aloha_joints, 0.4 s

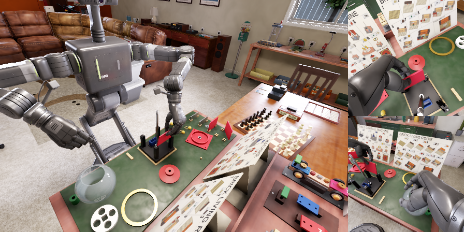R joints 101 89 -97 119 -77 45 -149, 412 -293 240, -4 55 -84, 100 8 1, 14, tips 15 26 124, 15 68 126, 6 43 74, -10 41 66, -21 39 59. L joints 98 24 -100 88 78 -57 72, 540 -2 175, -21 -29 -93, -98 8 20, 0, tips 15 -38 124, 23 -54 125, 7 -52 125, -10 -43 56, -22 -41 51. Torso joints 302. Base. Camera 918 -409 680, -53 61 -59, 72 69 7
[1.704, 0.421, -1.737, 1.538, 1.367, -0.993, 1.259, 0.00, 0.015, -0.038, 0.124, 0.023, -0.054, 0.125, 0.007, -0.052, 0.125, -0.010, -0.043, 0.056, -0.022, -0.041, 0.051, 1.770, 1.560, -1.691, 2.074, -1.343, 0.784, -2.595, 0.15, 0.015, 0.026, 0.124, 0.015, 0.068, 0.126, 0.006, 0.043, 0.074, -0.010, 0.041, 0.066, -0.021, 0.039, 0.059, 0.302, 0.000, 0.000, 0.000]

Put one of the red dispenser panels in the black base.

[1.716, 0.436, -1.771, 1.602, 1.266, -0.956, 1.339, 0.00, 0.014, -0.054, 0.118, 0.022, -0.046, 0.122, 0.005, -0.044, 0.120, -0.010, -0.043, 0.056, -0.022, -0.041, 0.050, 1.773, 1.561, -1.688, 2.076, -1.343, 0.788, -2.593, 0.15, 0.015, 0.026, 0.124, 0.015, 0.068, 0.126, 0.006, 0.043, 0.074, -0.010, 0.041, 0.066, -0.021, 0.040, 0.058, 0.301, 0.000, 0.000, 0.000]
